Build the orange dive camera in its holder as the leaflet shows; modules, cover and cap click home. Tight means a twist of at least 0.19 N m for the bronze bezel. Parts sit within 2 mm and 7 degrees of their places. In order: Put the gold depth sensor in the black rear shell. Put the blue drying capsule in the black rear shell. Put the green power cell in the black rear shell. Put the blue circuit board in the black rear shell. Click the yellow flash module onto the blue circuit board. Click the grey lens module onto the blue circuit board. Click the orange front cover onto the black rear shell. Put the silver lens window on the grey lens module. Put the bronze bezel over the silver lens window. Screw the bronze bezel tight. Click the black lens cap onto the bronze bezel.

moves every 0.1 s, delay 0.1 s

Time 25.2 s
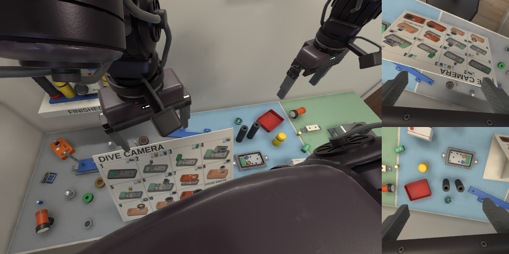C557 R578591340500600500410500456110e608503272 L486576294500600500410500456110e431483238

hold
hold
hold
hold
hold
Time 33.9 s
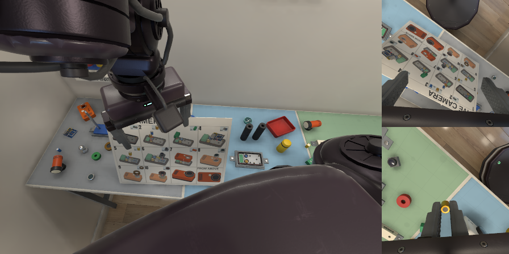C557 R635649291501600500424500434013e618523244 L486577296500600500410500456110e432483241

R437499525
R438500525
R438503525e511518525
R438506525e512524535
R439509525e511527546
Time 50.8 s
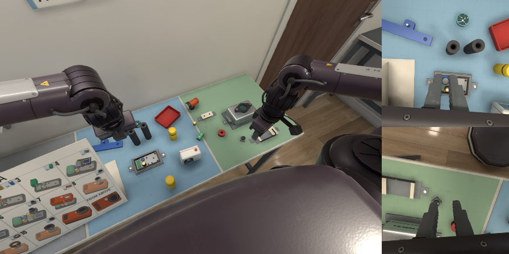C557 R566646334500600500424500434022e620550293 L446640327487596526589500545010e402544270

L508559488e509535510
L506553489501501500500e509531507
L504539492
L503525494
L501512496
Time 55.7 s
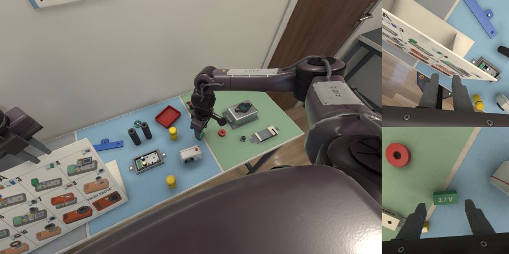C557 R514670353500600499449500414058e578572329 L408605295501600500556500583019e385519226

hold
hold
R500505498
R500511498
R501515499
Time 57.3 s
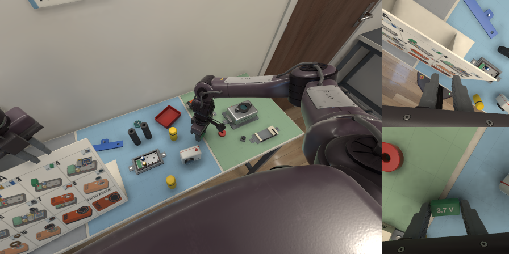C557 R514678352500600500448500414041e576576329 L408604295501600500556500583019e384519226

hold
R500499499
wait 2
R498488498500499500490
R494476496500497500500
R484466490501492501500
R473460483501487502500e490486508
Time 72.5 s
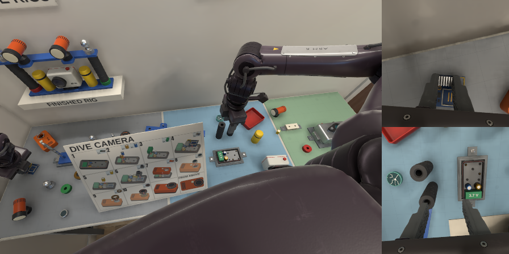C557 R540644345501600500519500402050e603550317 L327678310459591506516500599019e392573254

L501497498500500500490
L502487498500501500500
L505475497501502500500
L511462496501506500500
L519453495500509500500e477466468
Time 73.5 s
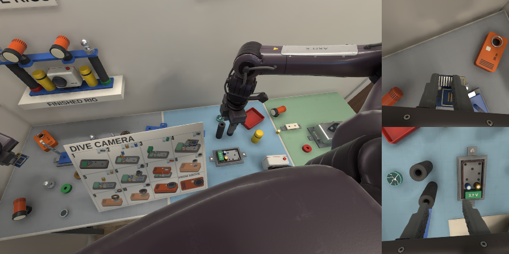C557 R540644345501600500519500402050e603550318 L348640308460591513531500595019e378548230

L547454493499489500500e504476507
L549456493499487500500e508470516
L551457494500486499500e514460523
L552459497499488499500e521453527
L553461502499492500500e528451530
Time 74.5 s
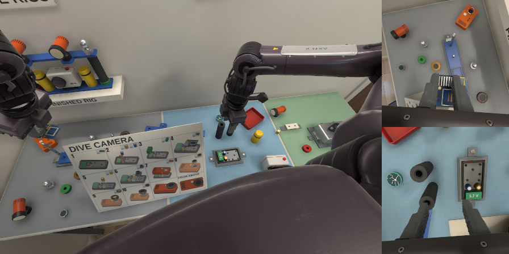C557 R539644345500600500519500402050e602550317 L402602316460591509523500597019e400509249

L521497517500512499500
L510499509500507499500
hold
hold
L500500498501500500500
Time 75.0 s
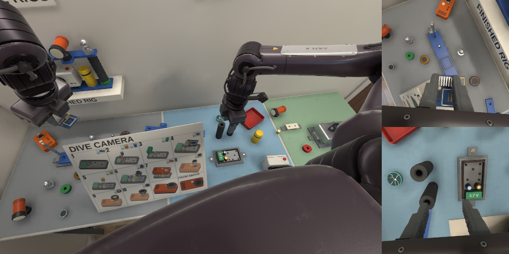C557 R540644345501600500519500402050e603550317 L408601321462591513534500594019e403508252

hold
hold
hold
hold
L498499498
L498500497
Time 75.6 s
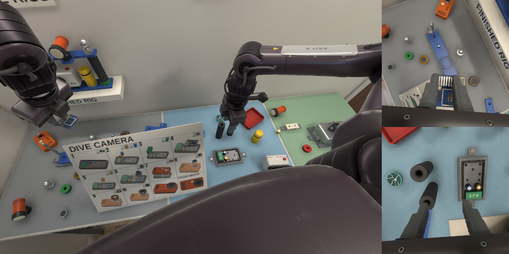C557 R540644345500600500519500402050e603550317 L408601321462591514534500594019e403508252

hold
hold
hold
B499498499
B497491493
B494481484
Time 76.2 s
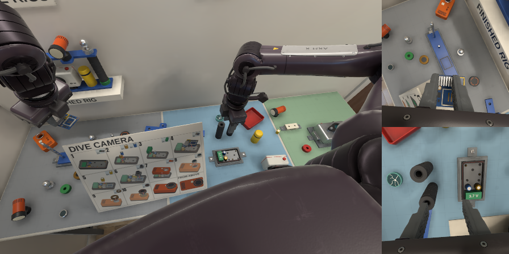C557 R540644345501600500519500402050e604550318 L408602321462591514534500594019e404508252

B490471476
B487462468
B484454462
B482449458
B481447457
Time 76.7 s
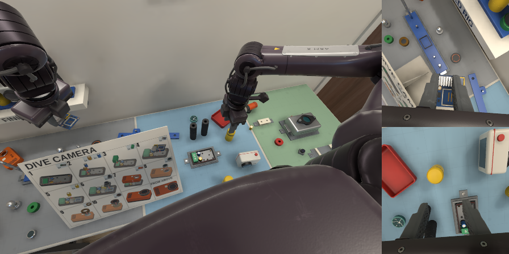C557 R540644344501600500519499402050e603550317 L409601321462591514534500594019e403508251

L498499498 B480447456
B481449457
B482452459
B485457464
B488464470
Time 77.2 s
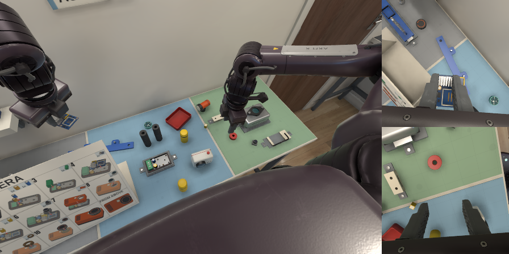C557 R539644344500600500519500402050e601550317 L407601321461591514534500594019e401508251

B491473477
B494483486
hold
hold
hold
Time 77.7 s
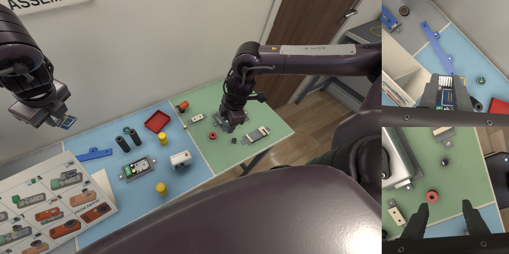C557 R538644344500600500519500402050e601550318 L407601321462591514534500594019e401508251

hold
hold
hold
hold
hold
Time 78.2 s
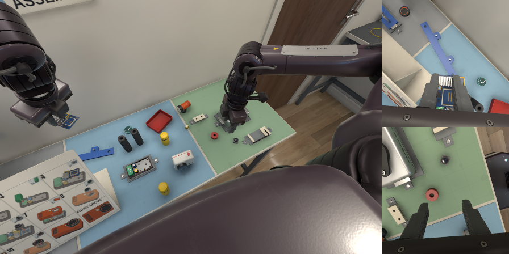C557 R539644345500600500519500402050e602550317 L408601321461591514534500594019e402508251

hold
hold
L505510499
L514521500500499500500
L521534501500497500500
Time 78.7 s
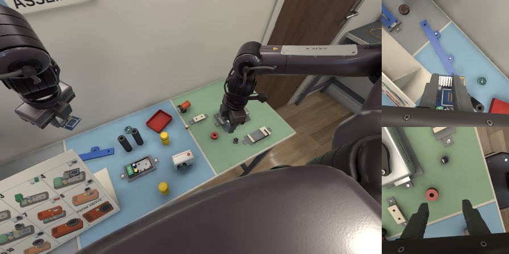C557 R540644345501600500519500402050e603550318 L411606322462591514533500594019e404510255

L526545501500495500500
L529553498500492500500e519529537
L530556494501489500500e523533537
L530556490501484500500
L532555486500479500500
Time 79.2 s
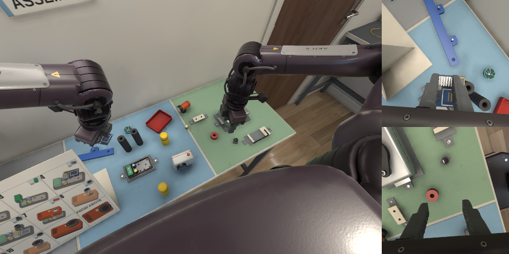C557 R539644345500600500519500402050e603550317 L426635320459591506515500599019e413527273

L534554485500475500500
L535553484500472500500
L534549484501471500500
L531543486501473500500
L523532489500479500500e526532507
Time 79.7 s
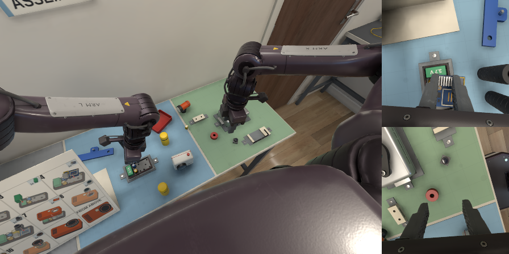C557 R539644344500600500519500402050e602550317 L446665312462591483461500592019e429554284

L515521492500486500500
L508509495501493500500
L502502497
L499499499500500499500
hold
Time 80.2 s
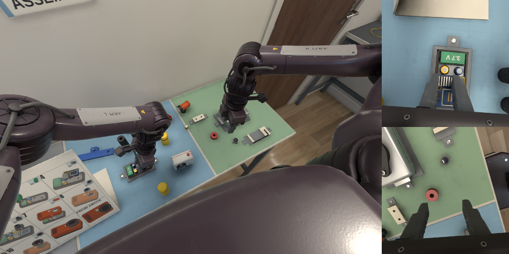C557 R539644344500600500519500402050e602550317 L449669311464591480452500588019e433559285

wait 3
L500499499
hold
L500499499
hold
hold
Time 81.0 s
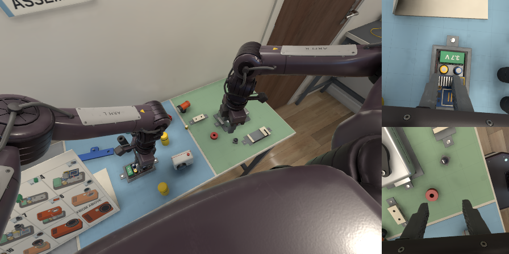C557 R539644344500600500519500402050e602550317 L449669311464591480452500588019e433559285

hold
L500503498
L501507498
L500507498
L500505498
L500504498
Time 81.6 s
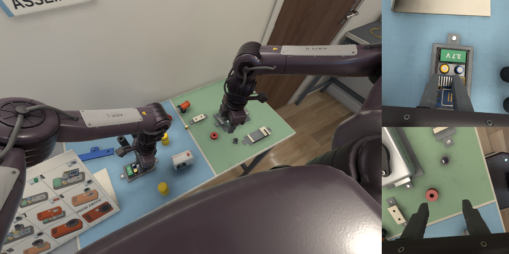C557 R539644344500600500519500402050e602550317 L450672311464591480452500588019e434561285

L499503499
L499503499
L500504498
L500504498
L499503499
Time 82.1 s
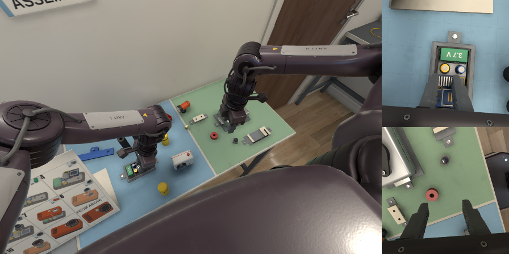C557 R539644344500600500519500402050e602550317 L450674311464591480452500588019e435563285

L499502499
hold
hold
L500499498500500500510
L500499498500500500509
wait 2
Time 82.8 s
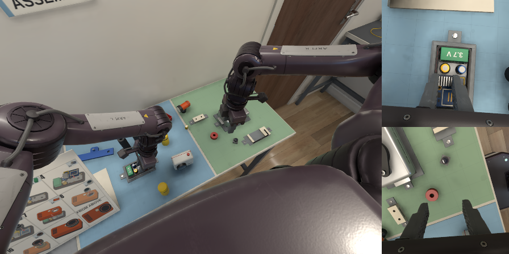C557 R539644344500600500519500402050e602550317 L450675311464591480452500588025e435563285

hold
hold
R494502501500502500480 L499494498
R485507506500505500500 L498484498501501500500
R472514512501510500500 L495471495501502499500
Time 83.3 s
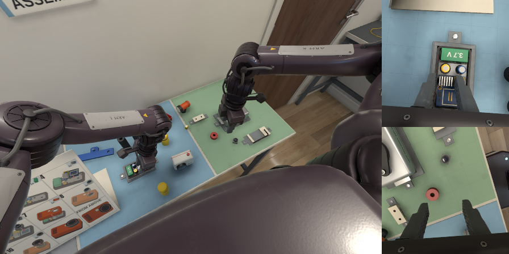C557 R536646346500600499515499401050e599551320 L449672311464591481453500588028e433561285

R458520518501514500500 L491459490501504498500
R449524523500516500500 L487451485501507498500e483444495
R445527525500518500500 L483448480501510498500e484436490
R447528524501518500500 L481446476500511497500e473444480
R451528521501518500500 L481446475500512496500e469448472
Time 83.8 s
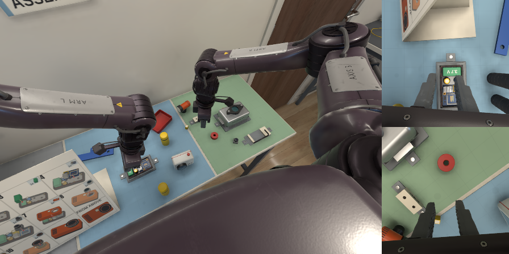C557 R510660358501600499485499401030e571558334 L443645303465593488466500594028e420534279

R460525517501515501500 L477448475501512495500e470447463
R473519512501510501500 L474450476501512493500
R486511506501506500500 L471452478501512490500
R495504502 L467454481501512488500
L465459484501511486500
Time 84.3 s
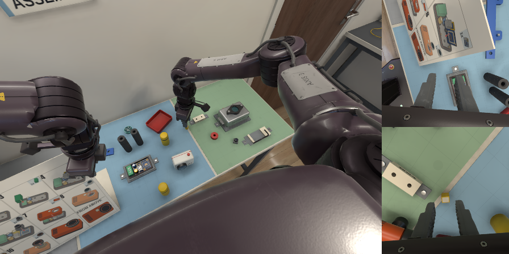C557 R497670364501600499468499405030e555565336 L428618291479598498489500599028e398512248

R501499499501500500500 L467465487501510485500
R501499499 L472473490500508487500
L480482495500506490500
L488490498499503494500
L496495499499501498500
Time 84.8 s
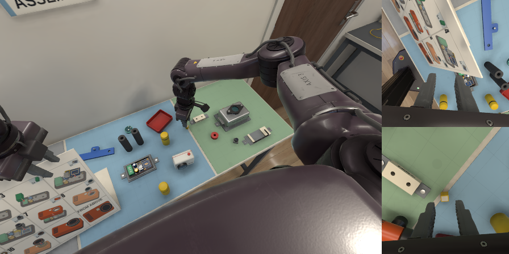C557 R497670365501600500468500405030e556565336 L415606288500600500502500600028e386515222

hold
hold
hold
hold
hold
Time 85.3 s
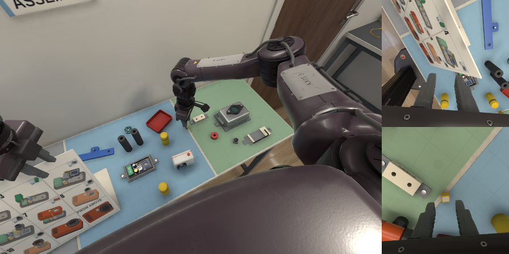C557 R497670365501600500468500405030e556565336 L415605287500600500503500600028e386515221

L501500499
hold
hold
R502508498 L501500499
R503517498500501501500
R502518498
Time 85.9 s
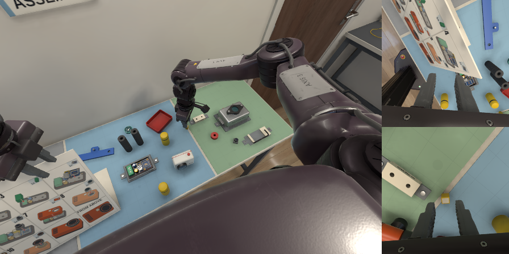C557 R498673364500600500467500406030e555567336 L415606287500600500503500600028e386515222

R501513499
R501506499
R501501499
hold
R501499499500500500480 L501499499
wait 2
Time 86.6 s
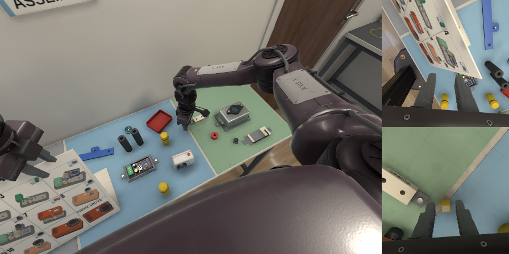C557 R498677364500600500467500406030e554569335 L415606288500600500503500600028e386515222

hold
hold
hold
hold
hold
R499489497500499500493
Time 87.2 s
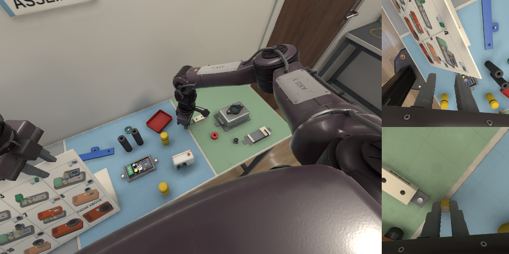C557 R498677364500600500467500406013e554569335 L415606288500600500503500600028e386515222

R497478494500498500493
R490467487501496500494
R483461479500493500500e496480504
R474460471500489499500
R468464464500487499500
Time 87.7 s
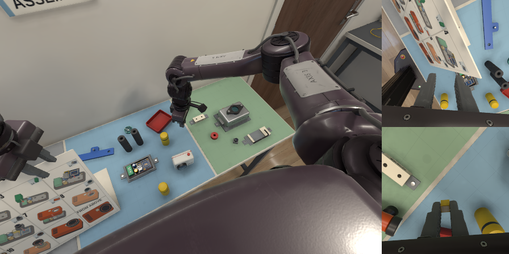C557 R490660356500600500478500402013e554560337 L415605287500600500503500600028e386515222

R463473461500485500500
R459483459499482500500
R457493458499481500500e458497496
R456501458500480500500
R456511460500480500500
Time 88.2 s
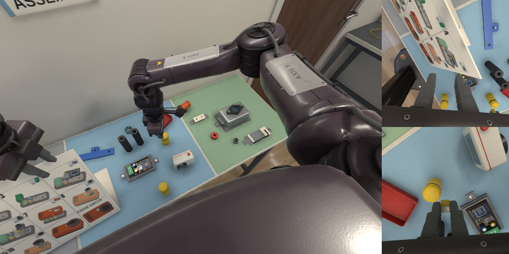C557 R468653334501600500512500401013e536558335 L415606288500600500503500600028e386515222

R458519462500479500500
R464525467500480501500
R473527474500482501500
R482524483500487501500
R490517490500492501500
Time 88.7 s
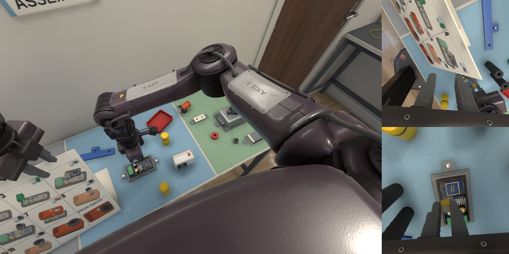C557 R449667318501600500546500411013e516565326 L415606288500600500503500600028e387515222

R497508495500496501500
R500502498
hold
hold
hold
hold
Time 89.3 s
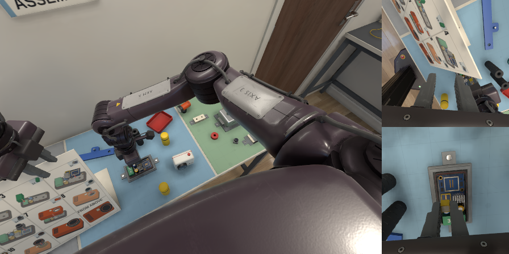C557 R448668317500600500548500412013e514567325 L415606288500600500503500600028e386515222

R503499500
hold
hold
R502499500
hold
hold
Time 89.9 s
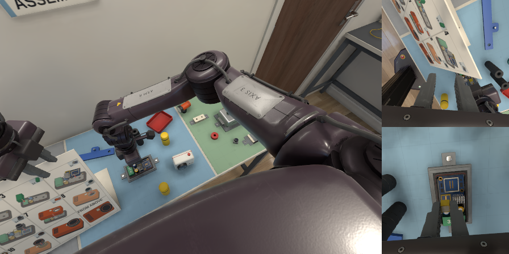C557 R449668317500600500547500412013e515567325 L415606288500600500503500600028e386515222

R501504499500499500500
R501509498
R501510498
R501506499e493502497
R501503500
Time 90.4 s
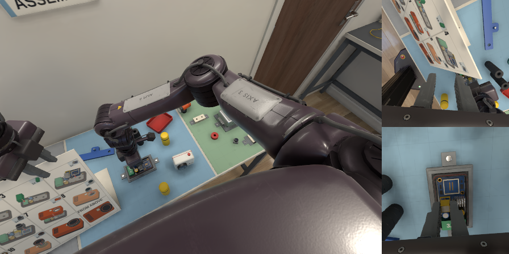C557 R449672316500600500548500412013e514568324 L415606288500600500503500600028e386515222

hold
hold
hold
R502501499501500500500
R501503499
R501503499
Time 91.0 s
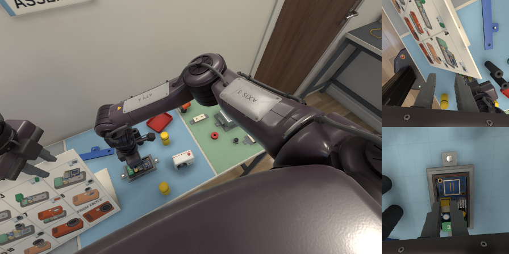C557 R449672316500600501548500412013e513568324 L415605288500600500503500600028e386515222

R501503499
hold
R502501499
hold
hold
R502502499
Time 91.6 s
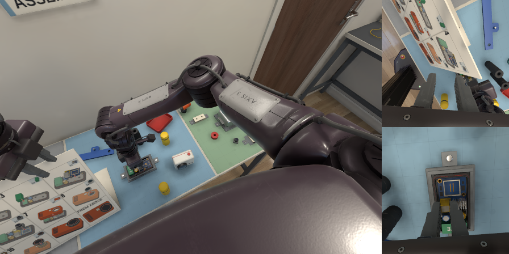C557 R448673317500600501548501412013e513568324 L415605288500600500503500600028e386515222

R502503499
R502504499
R502505499
hold
R502505500
hold
